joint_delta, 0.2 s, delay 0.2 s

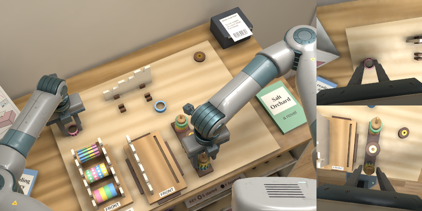R joints 87 27 -94 135 -96 88 -71, 397 -71 80, 0 0 -100, -1 -100 0, 54. L joints 86 36 -97 78 88 -80 43, 706 262 30, 0 0 -100, 0 -100 0, 39. Torso joints 664. Base. Camera -10 209 1279, 47 -17 -87, -42 -90 -5

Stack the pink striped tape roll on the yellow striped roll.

R560537542480587514441500 L519504509515510477508496 T502 B500500500
